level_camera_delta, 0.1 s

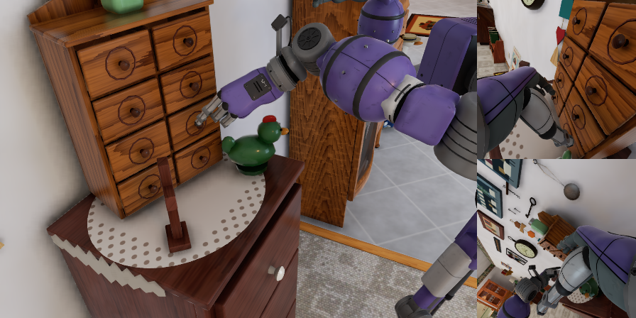R 221 221 924, -25 1 -97, -97 -3 25, 96, tips 15 -12 123, 21 106 124, 4 106 125, -13 107 122. L -59 373 689, -50 70 51, 71 0 70, 57, tips 15 2 125, 15 -96 126, 6 -44 74, -10 -40 66. Camera 564, -3 58 81, 100 5 0

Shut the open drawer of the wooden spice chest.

R500500500 L520485487496500495514t500511498i500490498m500500500r500500500
